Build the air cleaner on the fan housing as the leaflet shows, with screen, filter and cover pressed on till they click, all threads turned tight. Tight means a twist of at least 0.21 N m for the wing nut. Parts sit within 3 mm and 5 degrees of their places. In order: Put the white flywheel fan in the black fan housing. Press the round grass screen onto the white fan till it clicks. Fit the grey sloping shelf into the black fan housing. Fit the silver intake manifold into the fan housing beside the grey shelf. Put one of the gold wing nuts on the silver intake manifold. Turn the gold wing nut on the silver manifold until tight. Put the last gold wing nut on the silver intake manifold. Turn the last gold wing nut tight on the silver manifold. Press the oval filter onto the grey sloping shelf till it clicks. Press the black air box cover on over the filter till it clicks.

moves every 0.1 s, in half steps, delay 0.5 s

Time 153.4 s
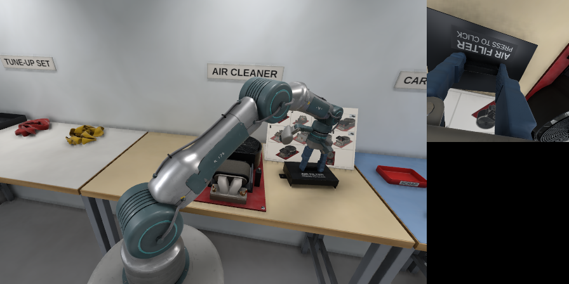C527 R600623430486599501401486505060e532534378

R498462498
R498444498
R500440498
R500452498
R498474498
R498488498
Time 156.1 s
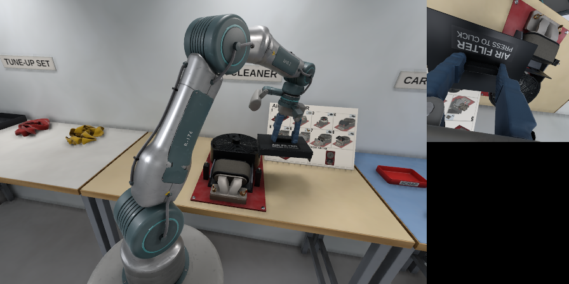C527 R559586424486599502402486511060e500502362

R397500482500504502500
R403508482500504502500
R427526488
R454542491
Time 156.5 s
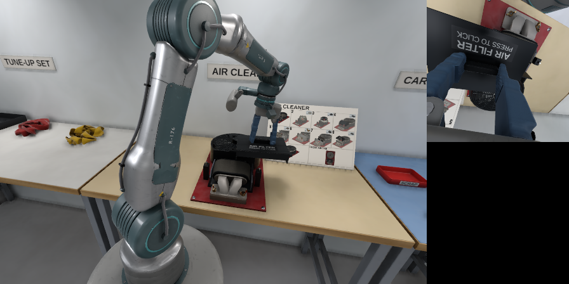C527 R534586420487599504402486515060e482494351

R480546495
R492536496500502500500
R498518498
hold
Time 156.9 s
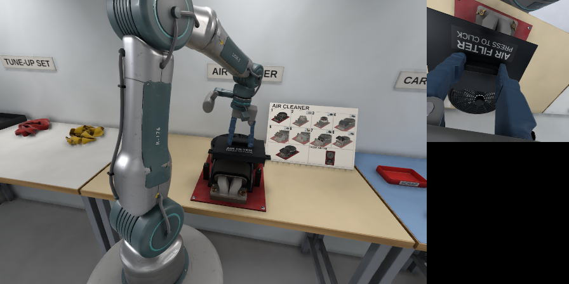C527 R516588418487599504402486517060e473492344

hold
hold
R500498498
R500500500
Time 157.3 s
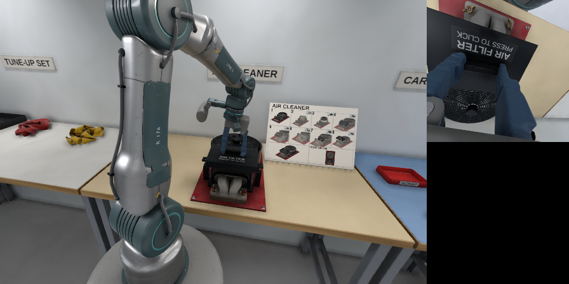C527 R512597417486599503403485518060e473492344

R502500504
R502502504
R502502504
R500502502502500500500
R500502502
